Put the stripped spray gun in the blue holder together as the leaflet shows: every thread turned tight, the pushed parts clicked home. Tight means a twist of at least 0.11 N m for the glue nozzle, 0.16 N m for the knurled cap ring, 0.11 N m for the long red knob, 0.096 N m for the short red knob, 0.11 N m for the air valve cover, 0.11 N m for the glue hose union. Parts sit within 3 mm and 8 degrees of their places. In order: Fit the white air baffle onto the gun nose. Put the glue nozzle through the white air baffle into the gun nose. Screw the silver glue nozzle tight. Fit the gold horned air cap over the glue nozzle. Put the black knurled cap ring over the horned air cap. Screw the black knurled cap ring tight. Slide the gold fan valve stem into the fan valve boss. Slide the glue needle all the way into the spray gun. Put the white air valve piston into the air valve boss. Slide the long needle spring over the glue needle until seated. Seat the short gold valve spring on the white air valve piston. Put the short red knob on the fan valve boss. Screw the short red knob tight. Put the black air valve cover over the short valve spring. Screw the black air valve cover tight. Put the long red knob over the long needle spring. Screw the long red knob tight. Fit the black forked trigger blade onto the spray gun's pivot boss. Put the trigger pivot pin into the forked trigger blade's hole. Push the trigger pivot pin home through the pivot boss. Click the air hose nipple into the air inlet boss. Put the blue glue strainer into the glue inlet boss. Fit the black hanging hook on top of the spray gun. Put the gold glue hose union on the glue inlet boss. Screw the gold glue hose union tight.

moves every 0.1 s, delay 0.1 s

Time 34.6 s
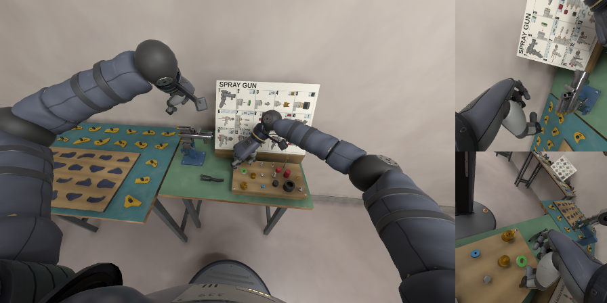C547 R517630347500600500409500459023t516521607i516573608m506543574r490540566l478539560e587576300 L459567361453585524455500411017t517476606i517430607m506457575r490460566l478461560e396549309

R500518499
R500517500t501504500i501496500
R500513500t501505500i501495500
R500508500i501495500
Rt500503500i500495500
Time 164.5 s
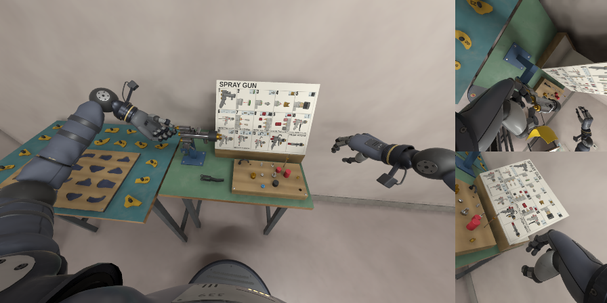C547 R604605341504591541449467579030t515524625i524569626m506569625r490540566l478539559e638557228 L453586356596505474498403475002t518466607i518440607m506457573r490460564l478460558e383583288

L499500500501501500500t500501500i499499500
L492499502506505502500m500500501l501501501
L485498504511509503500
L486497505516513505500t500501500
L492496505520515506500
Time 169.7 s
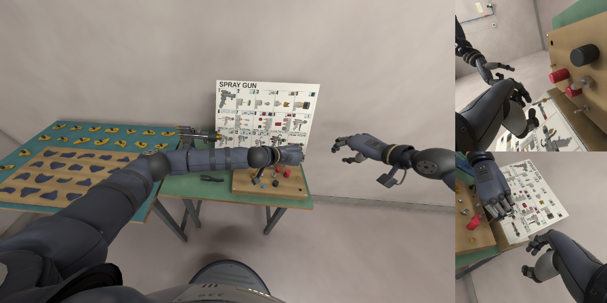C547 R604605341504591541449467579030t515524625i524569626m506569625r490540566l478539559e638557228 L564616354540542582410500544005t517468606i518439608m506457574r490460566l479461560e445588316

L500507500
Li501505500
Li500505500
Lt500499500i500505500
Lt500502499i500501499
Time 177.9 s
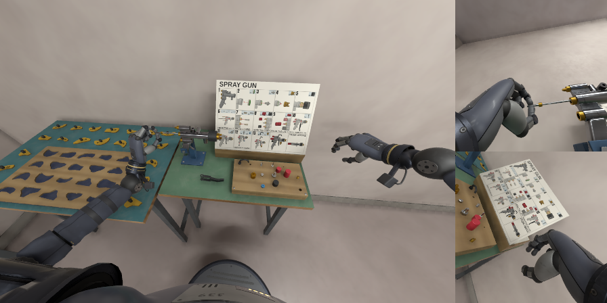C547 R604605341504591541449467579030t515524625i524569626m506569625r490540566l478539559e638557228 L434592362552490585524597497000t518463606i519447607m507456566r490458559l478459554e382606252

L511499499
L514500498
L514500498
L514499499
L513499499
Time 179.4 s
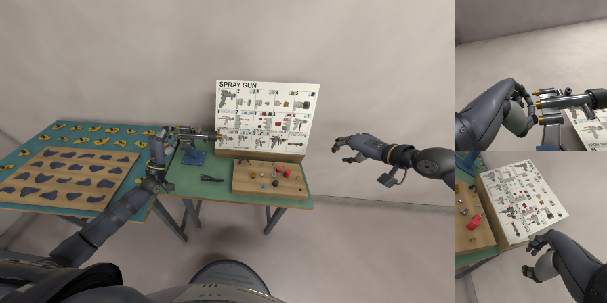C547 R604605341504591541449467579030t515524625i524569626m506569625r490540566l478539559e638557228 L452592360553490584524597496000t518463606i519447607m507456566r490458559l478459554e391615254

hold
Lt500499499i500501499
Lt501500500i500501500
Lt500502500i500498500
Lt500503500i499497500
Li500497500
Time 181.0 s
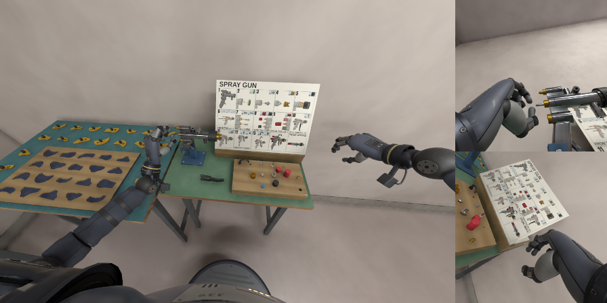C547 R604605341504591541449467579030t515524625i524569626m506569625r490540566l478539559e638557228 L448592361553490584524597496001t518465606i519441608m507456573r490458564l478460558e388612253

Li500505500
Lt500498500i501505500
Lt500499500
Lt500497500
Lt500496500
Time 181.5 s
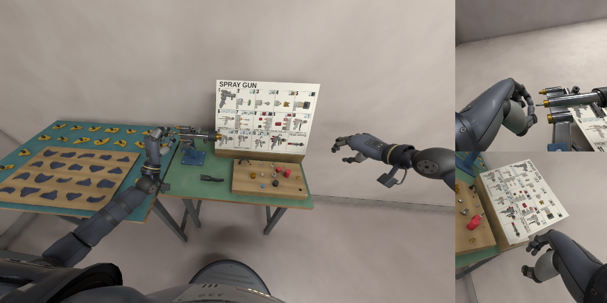C547 R604605341504591541449467579030t515524625i524569626m506569625r490540566l478539559e638557228 L448592361553490584524597496000t517461606i519448608m507456574r490460566l479461560e389612253

L502500499t500500499i500501499
L504500499t500499498i500504498m500500499r500500498l500500498
L505500500t501499498m500500497r500500497
L505500500t501498499r500500497l501500497e501500502
L504500499m500500497r500500497
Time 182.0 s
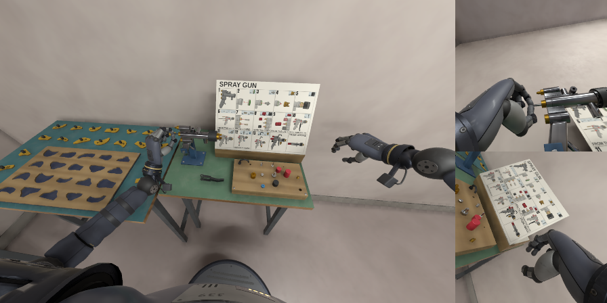C547 R604605341504591541449467579030t515524625i524569626m506569625r490540566l478539559e638557228 L450593360553490584524597496000t517461606i519449608m507456572r490460564l478461558e389613253

L504500499t501497499m500500497l501500498
Lm500500497r500499498l500500498
Lm500500497r500499498
L499499500i501503498r500499498l500499498
L498500500
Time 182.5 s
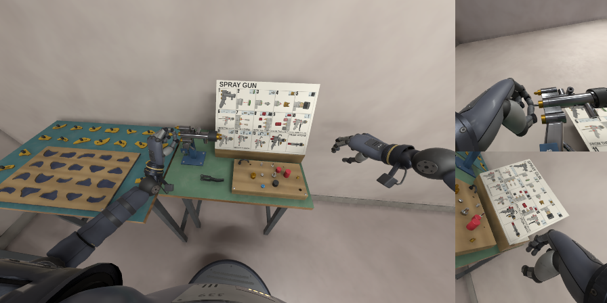C547 R604605341504591541449467580030t515524625i524569626m506569625r490540566l478539559e638557228 L451593360553490584524597496000t517461606i519449608m507456567r490459561l479460555e390613254

L498500500t500498499i500502499
Lt500498499m500500501l500500501
Ll500500501
Lr500500501
hold
Lt500500499i500499499m499500502r500500502l501501501
Lt500503500i499494500m499499503r500501503l501501503
Lt500506501i499491500m500499504r500501505l500501504
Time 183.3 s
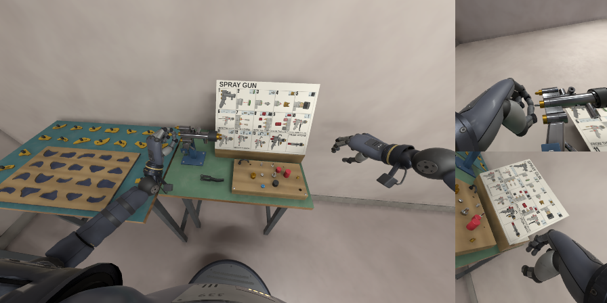C547 R604605341504591541449467579030t515524625i524569626m506569625r490540566l478539559e638557228 L450593360553490584524597496000t517461606i519449608m507456568r490459561l478460555e389613253

Li499492500m500499503
Lm500500502l500500502
Lm500500502
hold
L498499500t500501499i500499500m500501501
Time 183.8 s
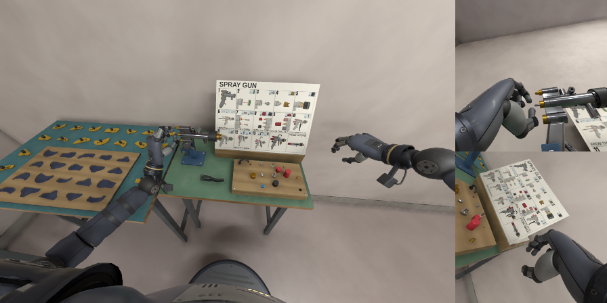C547 R604605341504591541449467579030t515524625i524569626m506569625r490540566l478539559e638557228 L450593360553490584524597496004t517466607i518439608m506455573r490460566l479461559e389613253

L487498500500503504500m500501501
L478494499500507509500t500501500
L484485492498511515500
L500478485496513519500
L522476482494513520500
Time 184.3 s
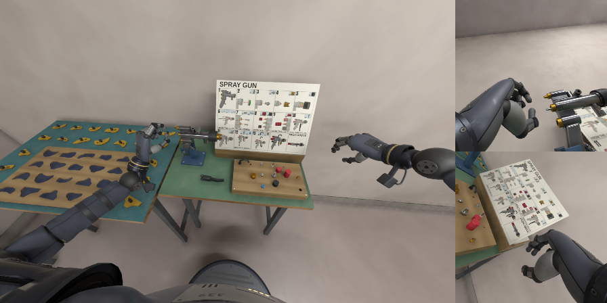C547 R605605341504591541449467579030t515524625i524569626m506569625r490540566l478539559e638557227 L445589358564501577507599492005t517467606i518439608m506456574r490460566l479461560e379601254

L538478481492512520500
L546483483492510519500
L549489486492508517500
L551494490492507515500
L552498492493506515500
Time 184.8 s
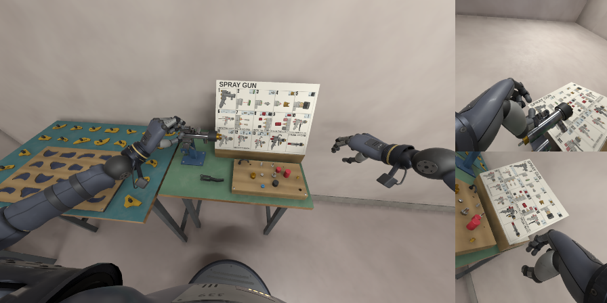C547 R605605341505591541449467580030t515524625i524569626m506569625r490540566l478539559e638557228 L470581348571538560467592479005t517467606i518439608m506456574r490460566l479461560e370585261

L553502495493506515500
L554505497493505515500
L553508499494505515500e534524542
L553511500494505514500e541523543
L553514502493504514500e545518544
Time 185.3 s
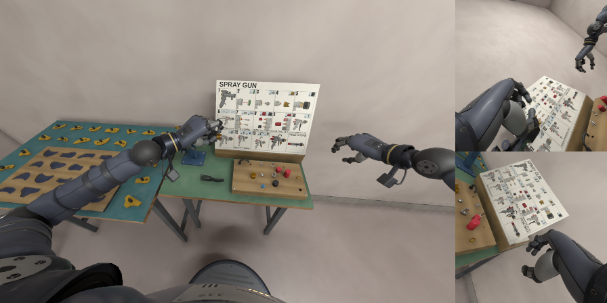C547 R605605341505591541449467580030t515524625i524569626m506569625r490540566l478539559e638557228 L498586346561564547441576473005t517467606i518439608m506456574r490460566l479461560e386596282

L552517504494504514500e548513543
L551520505494504514500e549508540
L550522506494504515500
L549524507494504515500
L547526507494503515500
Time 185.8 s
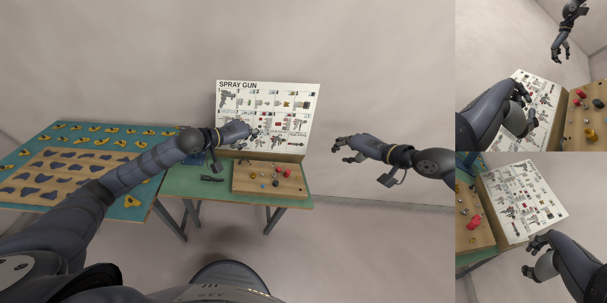C547 R604605341505591541449467580030t515524625i524569626m506569625r490540566l478539559e638557228 L522596348545582536423556470005t517467606i518439608m506456574r490460566l479461560e407599299

L545529508495503516500
L543531510495504516500
L538532510494504516500
L533532509495503516500
L527530507496503516500
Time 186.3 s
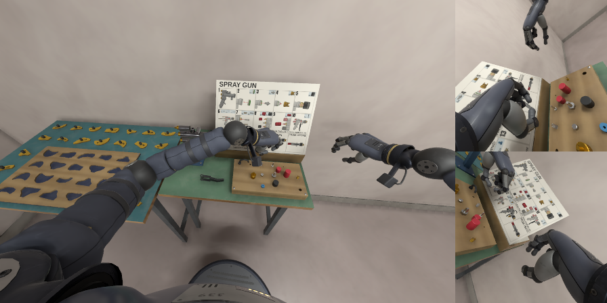C547 R604605341505591541449467580030t515524625i524569626m506569625r490540566l478539559e638557227 L543614352520595524408527471005t517467606i518439608m506456574r490460566l479461560e434595312

L521527505496503515500
L513523504496503513500
L508520502497502511500
L504514501498501507500
L501509500
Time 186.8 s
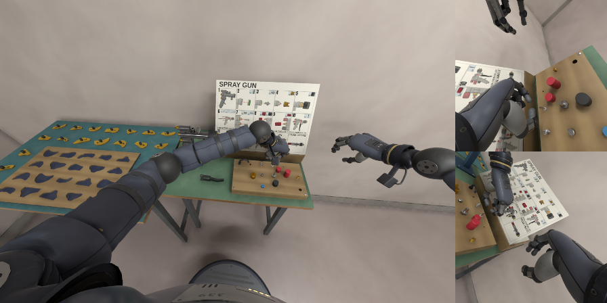C547 R604605341504591541449467580030t515524625i524569626m506569625r490540566l478539559e638557227 L551628354496599517403501475005t517467606i518439608m506456574r490460566l479461560e453589315

L499504500
hold
L500500500
hold
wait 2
L500505500
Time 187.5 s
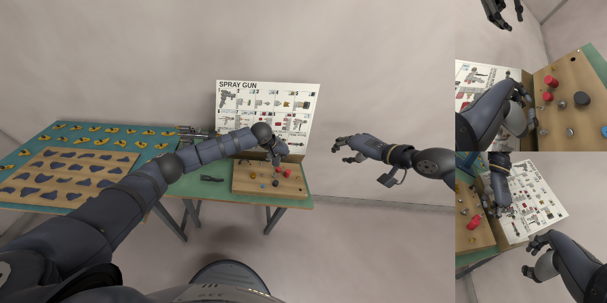C547 R604605341504591541449467579030t515524625i524569626m506569625r490540566l478539559e638557228 L551629354496599516403500475005t517467606i518439608m506456574r490460566l479461560e455589315

L500510500
L500512500
L501511500t500496500i500504500
L501508500t500495500i500505500
L500506500
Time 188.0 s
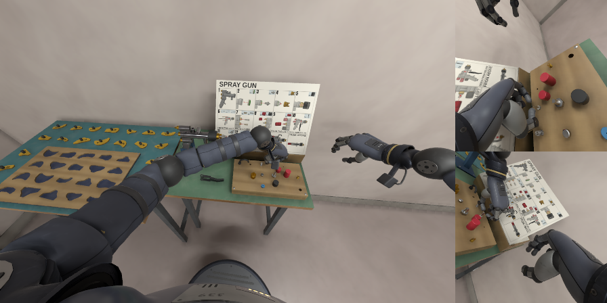C547 R604605341504591541449467579030t515524625i524569626m506569625r490540566l478539559e638557227 L551634355496599516403500475004t517467606i518439608m506456574r490460566l479461560e455591314

Li500505500
Li500505500
Lt500499500
Lt500502499i500501499
Lt501499498i501502498m500500498r500499498l500500498
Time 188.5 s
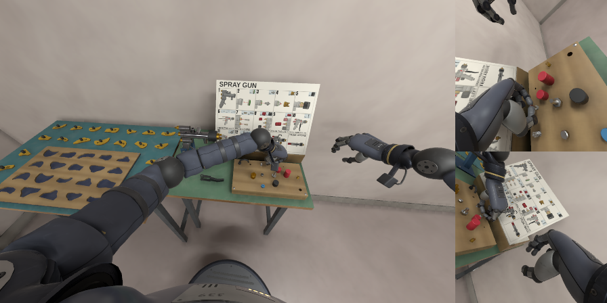C547 R604605341504591541449467579030t515524625i524569626m506569625r490540566l478539559e638557228 L551636355496599516403500475000t517463607i519446608m507456574r490460566l479461560e456592313

Lm500500497r500500497
Lt501496499i501503499m500500497l501500497
Lt500497499m500500497r500500497
Lm500500497r500500497l501499498
Lm500500497l500500498
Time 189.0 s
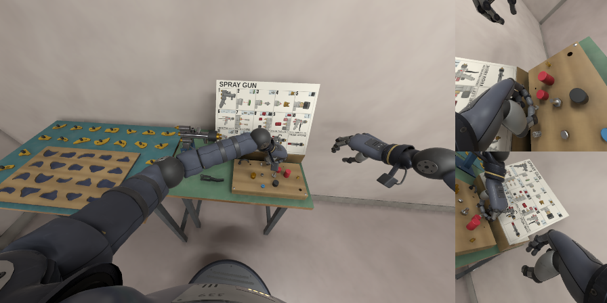C547 R604605341504591541449467579030t515524625i524569626m506569625r490540566l478539559e638557228 L551636355496599516403500475000t518463606i520447608m507456571r490460563l479461557e455592313

L499499500m500500497r500499498l500499498
L499491500
L499481500500499499500
L498473502496494498500
L495469504492488496500
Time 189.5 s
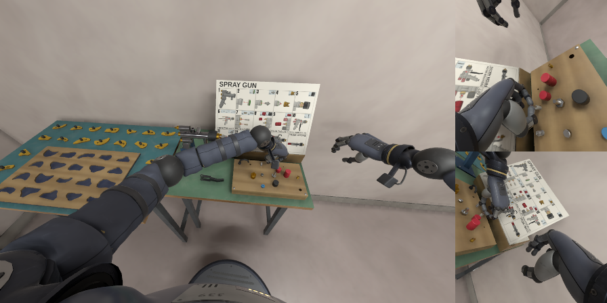C547 R604605341504591541449467579030t515524625i524569626m506569625r490540566l478539559e638557227 L551632355496599516403500475000t518463606i520447608m507456567r491459560l479459554e455591314

L487468508489483495500
L477469513486480494500
L468471518485479494500e479491506
L461473519484479494500e475490506
L456475519484480495500
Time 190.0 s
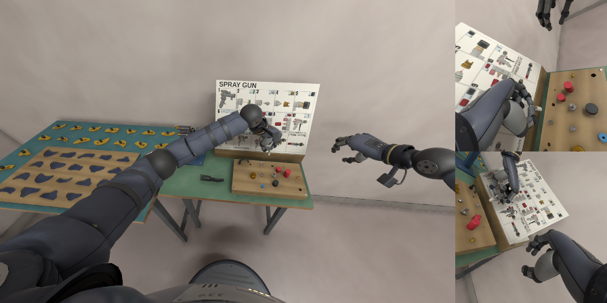C547 R604605341504591541449467579030t515524625i524569626m506569625r490540566l478539559e638557228 L540614360505600492419500442000t517463606i520447608m507456567r491459560l479459554e445585318

L453478519484481495500
L450482517485482496500
L448484516485484496500
L448486514485485496500
L447489513485485496500
